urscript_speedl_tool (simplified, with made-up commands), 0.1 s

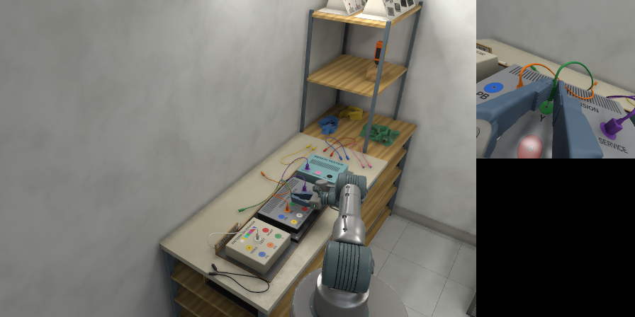R 245 1221 1516, -87 23 43, 44 0 90, 7. Base. Camera 1325, -1 55 83, 100 2 0

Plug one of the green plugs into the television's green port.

speedl(in_tool([-0.039, 0.002, 0.016, 0.00, 0.00, 0.00]), a=5)
rq_move(255)
set_base([0.000, 0.000, 0.00])
